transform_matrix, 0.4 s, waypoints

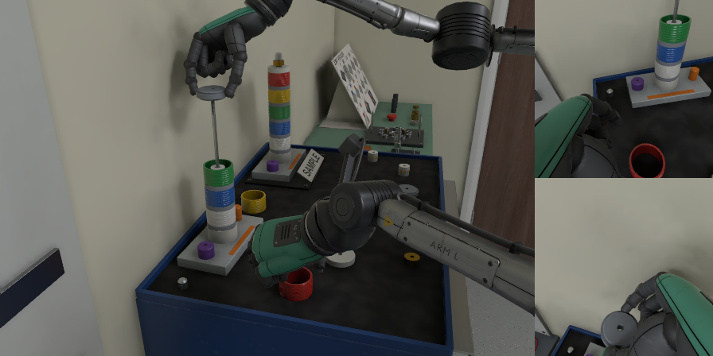R 689 57 287, 3 50 -87, 100 -6 0, 29, tips 14 16 124, 15 75 125, 6 45 63, -10 43 56, -22 41 51. L 541 178 65, 5 -50 -86, -100 -10 0, 49, tips 15 -3 125, 15 -90 126, 6 -44 74, -10 -40 66, -21 -39 60. Base. Camera 399 733 461, 26 -87 -41, -96 -28 -3
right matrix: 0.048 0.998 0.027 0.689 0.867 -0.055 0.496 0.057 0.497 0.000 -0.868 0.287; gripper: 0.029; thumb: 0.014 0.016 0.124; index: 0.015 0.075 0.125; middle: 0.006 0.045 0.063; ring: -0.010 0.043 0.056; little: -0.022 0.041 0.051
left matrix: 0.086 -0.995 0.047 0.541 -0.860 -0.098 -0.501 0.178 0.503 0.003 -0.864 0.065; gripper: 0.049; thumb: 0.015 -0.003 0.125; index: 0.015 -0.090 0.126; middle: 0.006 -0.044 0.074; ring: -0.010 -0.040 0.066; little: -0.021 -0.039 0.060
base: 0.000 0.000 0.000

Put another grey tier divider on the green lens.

right matrix: 0.048 0.998 0.029 0.689 0.866 -0.056 0.498 0.057 0.499 0.001 -0.867 0.278; gripper: 0.014; thumb: 0.015 0.033 0.121; index: 0.017 0.059 0.122; ring: -0.010 0.042 0.056; little: -0.021 0.041 0.051
left matrix: 0.086 -0.995 0.047 0.541 -0.860 -0.098 -0.500 0.178 0.502 0.003 -0.865 0.065; index: 0.015 -0.091 0.126; middle: 0.006 -0.043 0.074
